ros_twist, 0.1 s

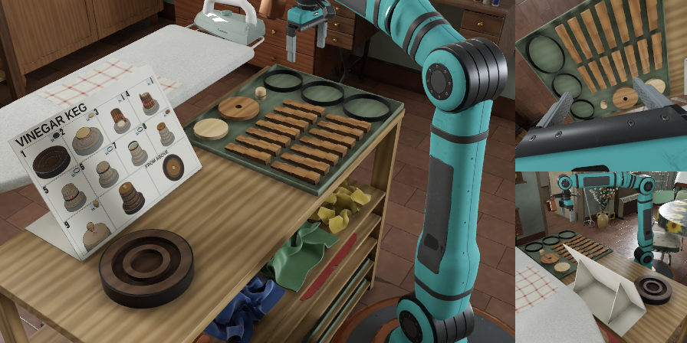R 630 -265 248, 0 0 -100, 11 99 0, 110. Camera -173 965 938, 49 -63 -60, -79 -62 0

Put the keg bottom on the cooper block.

twist: {linear: {x: 0.158, y: 0.156, z: -0.152}, angular: {x: 0.05, y: 0.01, z: -0.20}}
gripper: {position: 0.110}
